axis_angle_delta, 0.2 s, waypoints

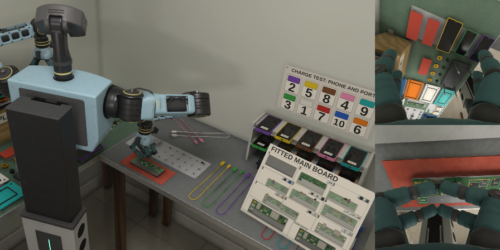R 337 -186 885, -8 3 -100, -38 -93 0, 5, tips 19 -10 109, 19 11 109, -19 7 108, -19 -8 108. L 418 320 1177, 0 0 -100, 0 -100 0, 112, tips 19 66 131, 19 -66 131, -19 -66 131, -19 66 131. Base. Camera -1015 -670 1982, 83 18 -53, 25 -96 7

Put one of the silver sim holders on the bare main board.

right position: -1.8 3.3 -0.1; rotation: 0.27 0.13 0.95 1.7; gripper: 0.3; thumb: 0.0 0.1 0.0; index: 0.0 -0.1 -0.1; middle: 0.0 0.0 0.0; ring: 0.0 0.0 0.0
left position: 0.0 0.0 0.0
base: 0.0 0.0 0.0
